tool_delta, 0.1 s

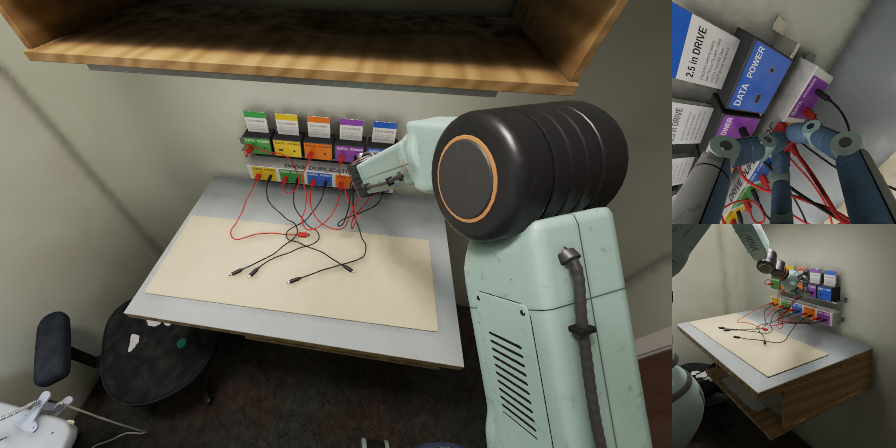R 104 520 632, 15 61 78, -11 80 -60, 5, tips 0 -5 142, 13 3 145, -13 4 145. Base. Head 8 50. Camera 1555, 0 77 64, 100 0 0

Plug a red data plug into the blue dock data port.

R499487526500494495501t500499500i474497485m525496485
